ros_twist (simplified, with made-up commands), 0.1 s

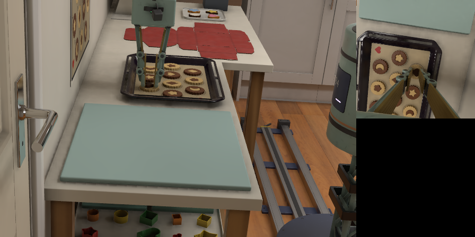R 696 11 836, 0 0 -100, 100 1 0, 24. Camera 685 1638 1399, -4 -92 -39, -100 2 7

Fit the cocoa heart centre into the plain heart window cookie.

twist: {linear: {x: 0.003, y: 0.000, z: -0.007}, angular: {x: 0.00, y: 0.00, z: 0.00}}
gripper: {position: 0.022}
